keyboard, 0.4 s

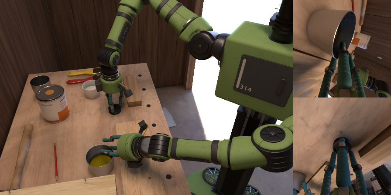R -140 680 788, 0 100 0, 17 0 99, 42. L -137 656 547, -75 50 43, -64 -70 -31, 31. Camera 712, 0 63 78, 100 1 0

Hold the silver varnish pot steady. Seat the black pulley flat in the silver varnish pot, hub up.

R> x42 L> f1 x31
